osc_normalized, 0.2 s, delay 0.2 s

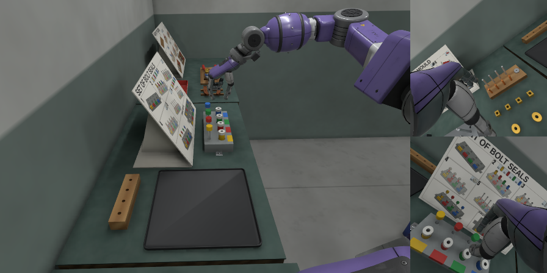R 475 -509 154, 0 0 -100, 100 2 0, 16, tips 15 25 124, 15 70 125, 6 43 74, -10 40 66. L 430 238 233, 0 0 -100, -100 0 0, 96, tips 15 12 123, 21 -106 124, 4 -106 125, -13 -107 122. Base. Camera 528 326 516, 0 -84 -54, -100 1 -1

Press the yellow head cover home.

[-0.020, -0.086, 0.033, 0.000, 0.000, 0.000, 0.66, 0.000, 0.000, 0.000, 0.000, 0.000, 0.000, 0.000, 0.000, 0.000, 0.000, 0.000, 0.000, 0.000, 0.000, 0.000, 0.000, 0.000, 0.000, -1.00, 0.000, 0.000, 0.000, 0.000, 0.000, 0.000, 0.000, 0.000, 0.000, 0.000, 0.000, 0.000, 0.000, 0.000, 0.000]
